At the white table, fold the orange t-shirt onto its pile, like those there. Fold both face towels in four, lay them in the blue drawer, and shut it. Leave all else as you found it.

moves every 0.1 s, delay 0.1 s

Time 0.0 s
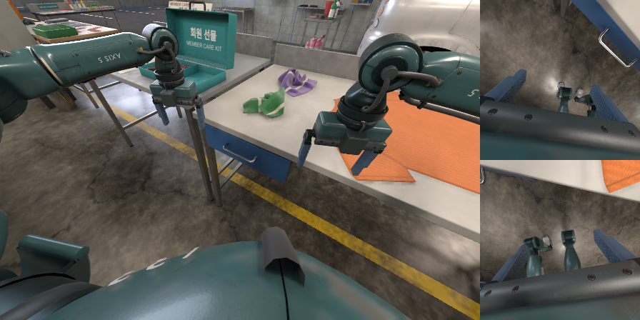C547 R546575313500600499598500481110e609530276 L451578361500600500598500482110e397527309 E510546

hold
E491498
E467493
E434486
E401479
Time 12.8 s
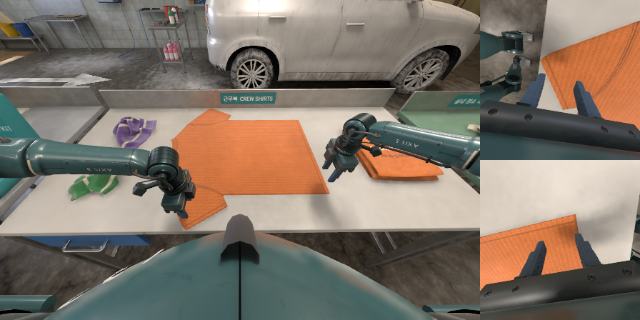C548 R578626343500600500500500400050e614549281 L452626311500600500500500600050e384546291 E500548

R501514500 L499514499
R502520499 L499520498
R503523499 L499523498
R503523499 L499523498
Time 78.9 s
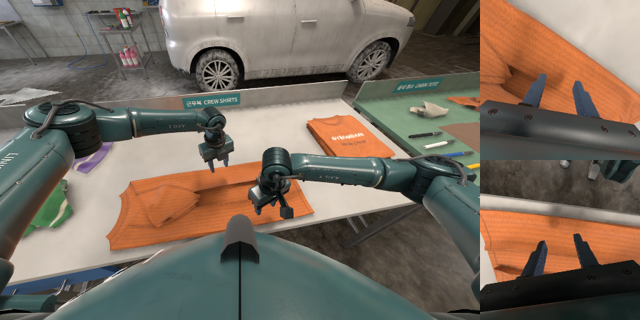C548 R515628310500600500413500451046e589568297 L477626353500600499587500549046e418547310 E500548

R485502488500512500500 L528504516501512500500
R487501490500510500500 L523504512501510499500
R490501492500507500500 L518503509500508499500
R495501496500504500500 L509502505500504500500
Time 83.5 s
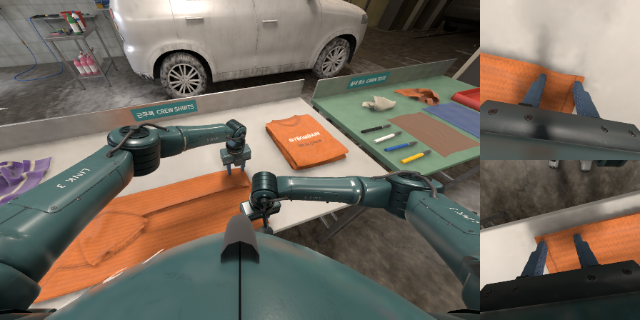C548 R510643306500600500405500469046e583578294 L491643360500600500595500531046e442560310 E500548

hold
hold
R500502500500500500490 L500503500500500500490
hold
hold
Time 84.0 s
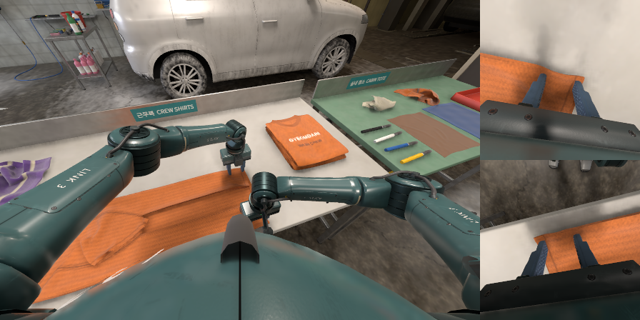C548 R510643306500600501405500469041e583578294 L491643360500600500595500531044e442560310 E500548

R500502500499500500497 L499503500500500501497
hold
hold
R501502500500500500490 L499503499499500500490
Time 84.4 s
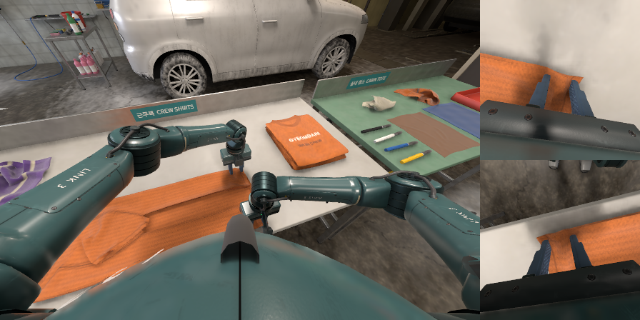C548 R510643306500600500405500469033e583578295 L491643360500600501595500531034e443560310 E500548

hold
hold
hold
R500502500500500500490 L500503500500500501490
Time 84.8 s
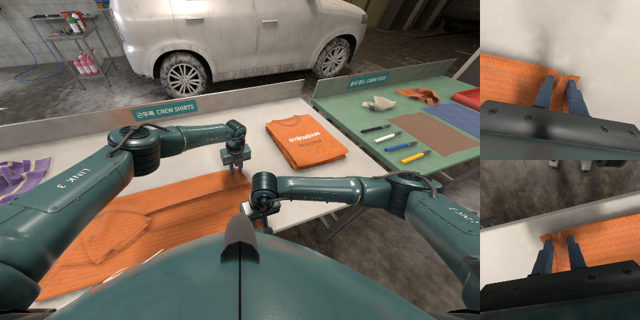C548 R510643306500600500405500469024e583578294 L491643360500600500595500531024e442560310 E500548

hold
hold
hold
R500502500499500500492 L499503499500500500492
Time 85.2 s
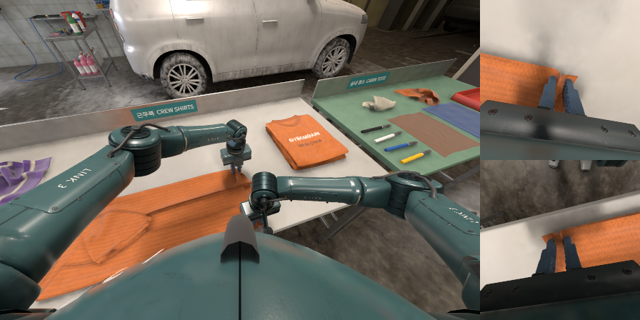C548 R510643306500600501405500469015e583578294 L491643360500600500595500531015e443560310 E500548

R501502500499500500492 L499503499500500500492
hold
hold
hold
hold
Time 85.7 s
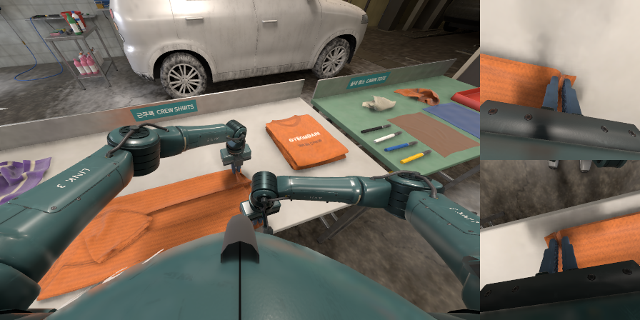C548 R510643306500600500405500469008e583578295 L491643360500600501595500531008e442560310 E500548

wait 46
R500497499 L499498500
R500492499500501499500 L499492499500500499500
R498485499501500498500 L498485499500500498500
R497480499501500498500 L496480499500500498500
R495476498501500498500 L495476498501500498500
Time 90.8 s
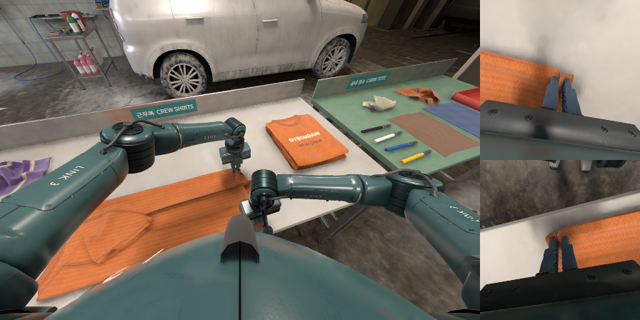C548 R510640305501600500405501469008e583577295 L491639360501600501595499531008e439558310 E500548

R494475497501500497500 L494475498501500497500
R492475497501500496500 L492475498501500497500
R491476497501500496500 L490475497501500497500
R489476497501500497500 L489475496501500497500
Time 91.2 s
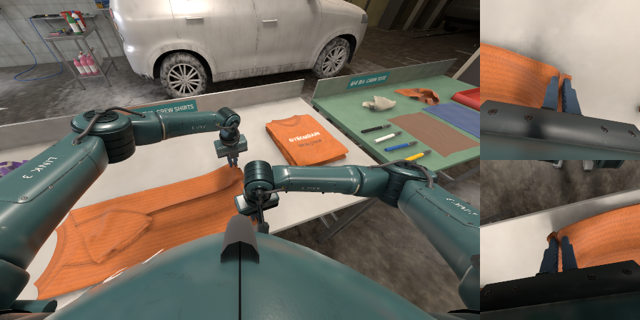C548 R507629305505600502405506469008e579574299 L488629359505600502595494531008e430551311 E500548

R488476495501500497500e482484514 L488477496500500497500
R487477495501500496500e480476517 L487477496500500496500
R487478495501500496500e479472517 L486477496501500496500
R486479495500500497500e478474514 L485479495501500497500
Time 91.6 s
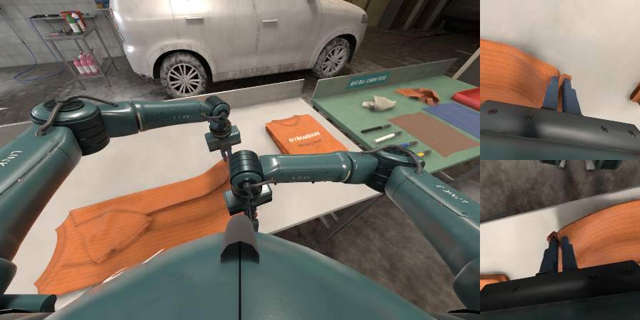C548 R502619303510599504405511469008e571567305 L483618357510599503595489531008e419546310 E500548

R485480495500500497500e477475512 L485480494501500497500
R484481494501500496500e474473511 L484480494501500497500
R483482494501500496500e473473509 L483481495501500497500
R484483494501500497500e476472507 L483484495501500497500
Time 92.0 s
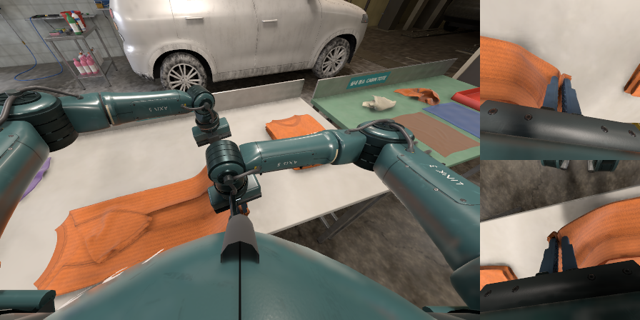C548 R495610301515599505406516469008e560555311 L476609355515599505594484531008e409541307 E500548

R485486495501500497500e478474505 L484486495500500497500
R487489496e480480502 L487489496500500498500
R490492496500500499500e486484501 L490492497500500498500
R495496498e492492500 L495496498
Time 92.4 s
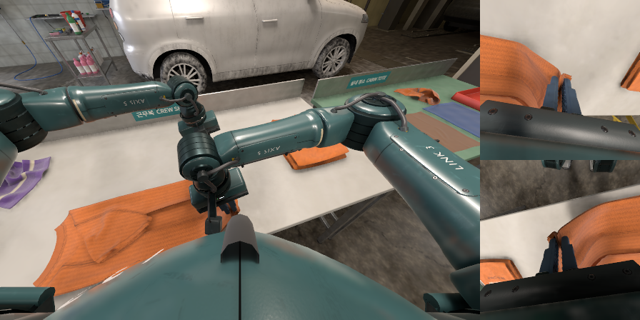C548 R489603299519598506407520469008e551544313 L469602353519598506593480530008e400538303 E500548

hold
R500500500500500500500
hold
hold
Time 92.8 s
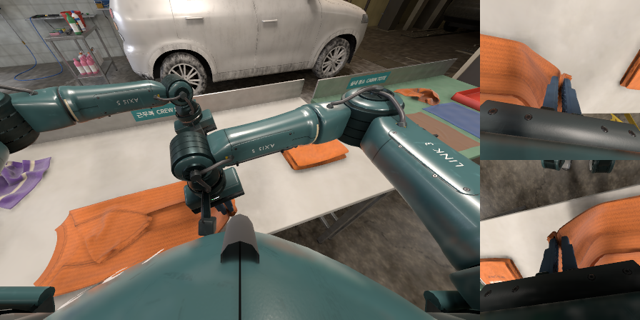C548 R487602298520598506407520469008e549542313 L468601352520598506593479530008e398538302 E500548

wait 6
B500501500
B499504500
B497507500
B496511500
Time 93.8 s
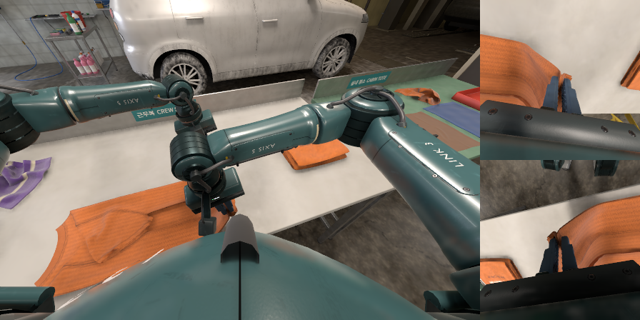C548 R487602298519598506407520470008e549542313 L468602352520598506593479530008e399538302 E500548

B496514500
B495517500
B493520500
B492523500
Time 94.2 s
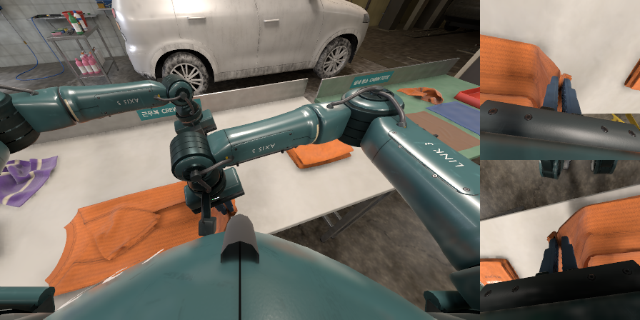C548 R487602298520598506407520470008e550542313 L468602352520598506593479530008e399538303 E500548

B492526500
B491529499
B490531499
B490533500
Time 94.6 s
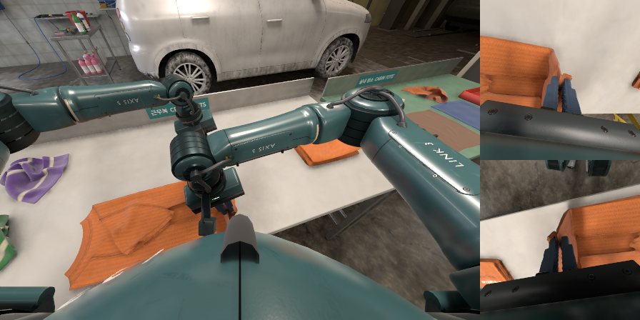C548 R487602298520598506407521470008e550542313 L468602352520598506593479530008e400538303 E500548

B489535500
B488536500
B488538500
B488538499
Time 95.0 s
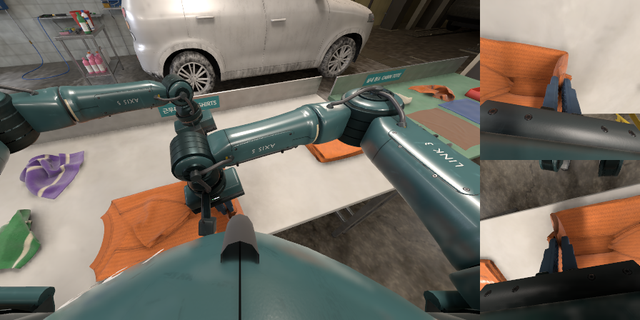C548 R487602298520598506407521470008e551542313 L468602352520598506593479530008e400538303 E500548

B488539499
B487539500
B487539500
B488539500
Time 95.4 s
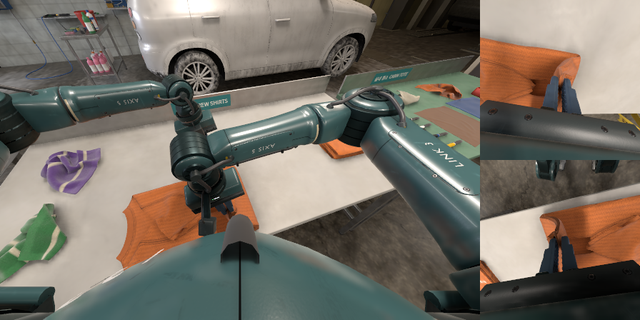C548 R487602298520598506407521470008e551542313 L468602352520598506593479530008e401538303 E500548

B488538499
B488537499
B489535500
B490533500
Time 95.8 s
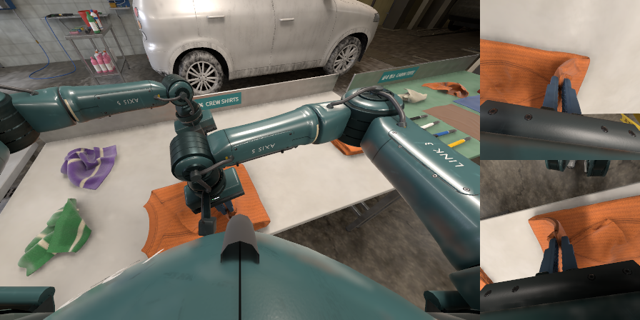C548 R487602298520598506407521470008e551542313 L468602352520598506593479530008e400538303 E500548

B490531500
B490530500
B491528500
B492525500
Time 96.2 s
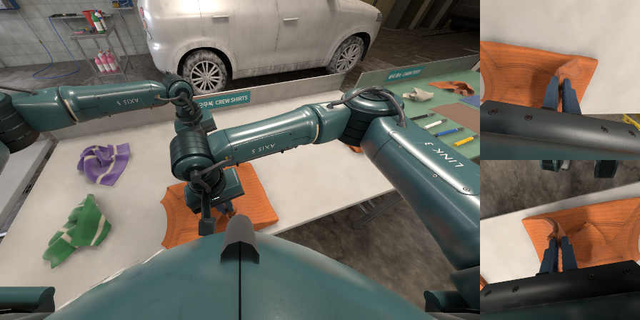C548 R487602298520598506407521470008e550542313 L468602352520598506593479530008e400538303 E500548

B493521500
B494519499
B495516499
B496512500
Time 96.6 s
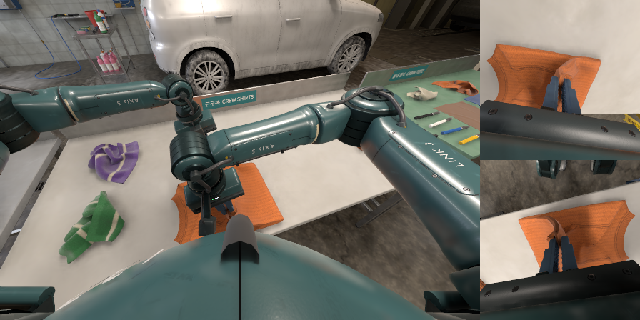C548 R487602298520598506407521470008e550542313 L468602352520598506593479530008e399538303 E500548

B497508500
B498505500
hold
hold
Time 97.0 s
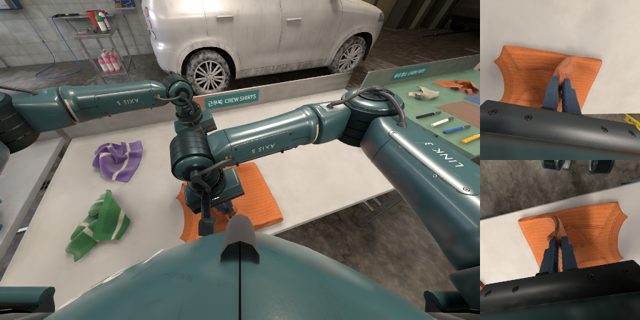C548 R487602298520598506407521470008e549542313 L468602352520598506593479530008e399538302 E500548

hold
hold
hold
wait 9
R497502499 L497502499
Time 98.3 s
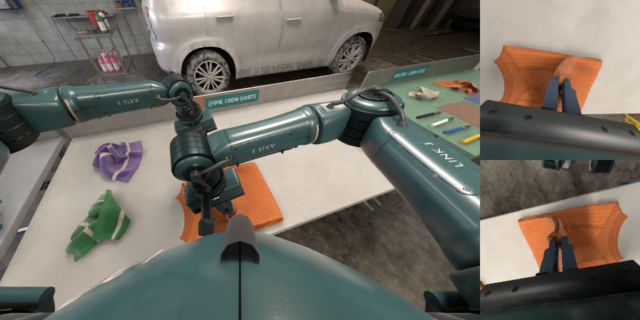C548 R487602298520598506407521470008e549542313 L468602352520598506593479530008e398538302 E500548

R493504497500500499500 L493504497500500499500
R489507496 L490507496
R487509495501500498500 L488509496501500498500
R487511495501500498500 L487511495
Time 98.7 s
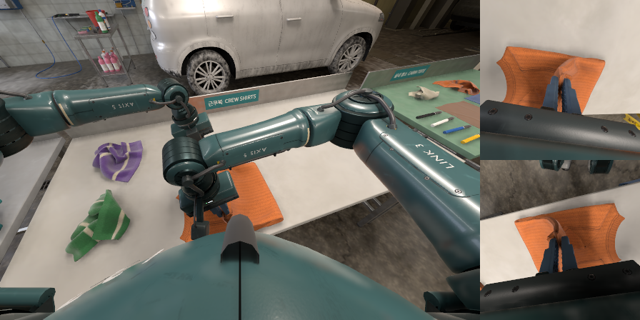C548 R484604297521598506407522470008e545543313 L465604351521598506593478530008e396539301 E500548

R486512494501500498500 L486512495501500498500
R485513494501500498500 L487513495501500498500
R486514495 L487514495501500498500
R487515495501500498500 L487515495
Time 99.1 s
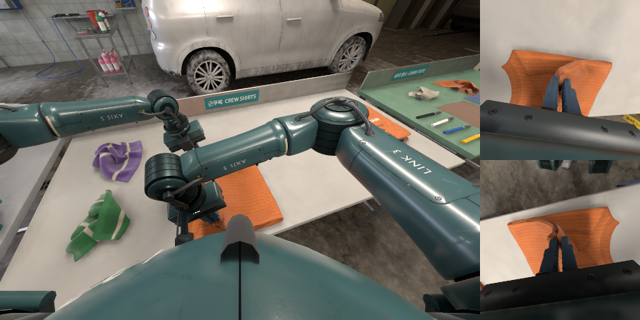C548 R478610294524597508408525470008e537546311 L459609349524597508592475530008e390542297 E500548

R488515496 L488516496500500498500
R488516496501500498500 L488516497501500498500
R489517497 L488517496501500498500
R489517497501500498500 L490517496501500498500
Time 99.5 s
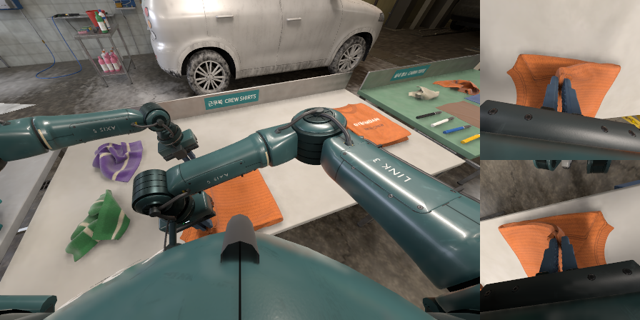C548 R472617293527596509409528470008e529549309 L454616347526596509591472530008e386545293 E500548

R490518497501500498500 L491519497500500498500
R491519497501500498500 L491519497501500498500
R493519498 L492519497501500498500
R493519497500500499500 L493519498501500498500
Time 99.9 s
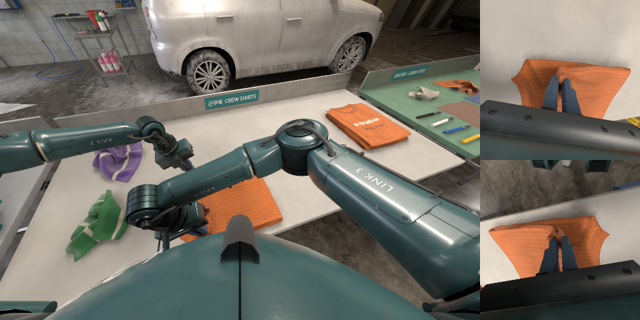C548 R468625291530595510410532471008e522554305 L450624346530595510590469529008e383549290 E500548

R493518498500500499500 L493519499
R494518499501500499500 L494518498500500499500
R495516499501500499500 L496516498
R497513499 L497513499500500499500
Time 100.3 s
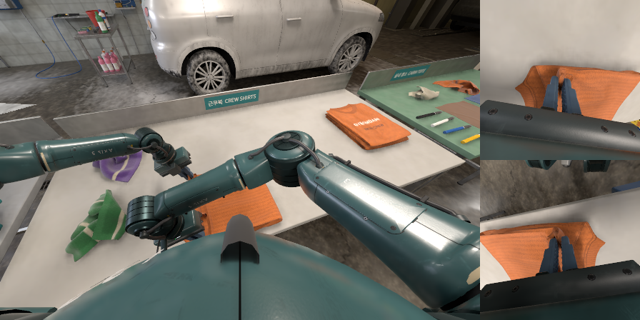C548 R466633291532594511410533471008e518558302 L447632345531594510590467529008e382553288 E500548

R498510499 L498510499
R499506499 L499506500
hold
hold
